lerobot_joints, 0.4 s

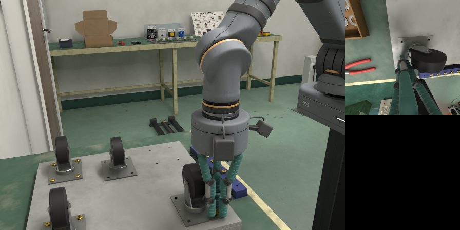R joints -42 27 36 104 -12 46 -38, 536 204 830, 0 0 -100, 65 -76 0, 11. Torso joints 695. Base. Camera 754 651 1215, -26 -90 -36, -96 29 -2
{"j1.pos": -41.9, "j2.pos": 26.6, "j3.pos": 36.4, "j4.pos": 104.3, "j5.pos": -11.8, "j6.pos": 46.0, "j7.pos": -37.6, "grip.pos": 8, "t1.pos": 695.0, "forward.pos": 0.0, "left.pos": 0.0, "turn_left.pos": 0.0}

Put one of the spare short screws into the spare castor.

{"j1.pos": -41.7, "j2.pos": 26.4, "j3.pos": 36.3, "j4.pos": 104.0, "j5.pos": -11.9, "j6.pos": 46.4, "j7.pos": -37.8, "grip.pos": 0, "t1.pos": 695.1, "forward.pos": 0.0, "left.pos": -0.2, "turn_left.pos": 0.0}
